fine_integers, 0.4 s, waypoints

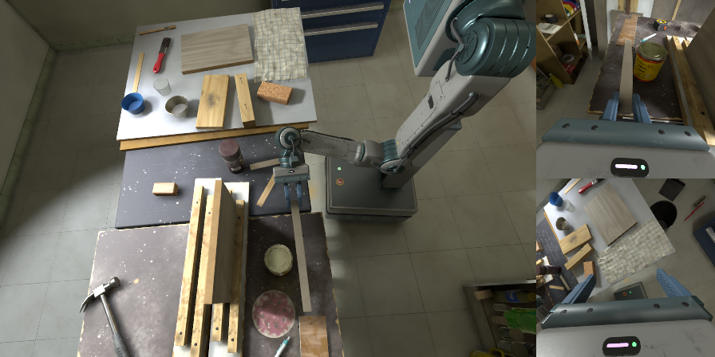R 438 -382 429, 42 9 -90, -28 -93 -23, 110. L 457 436 100, -13 83 -54, 99 15 0, 24. Camera 452 714 959, 10 -39 -92, -99 -7 -8
43799,-38248,42936,-28708,4939,-6180,11000,45725,43639,10039,-14681,-17184,-8043,2416

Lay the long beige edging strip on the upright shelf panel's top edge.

43825,-38257,42925,-28709,4934,-6197,11000,51667,43043,23930,-13938,-16029,-9005,2131
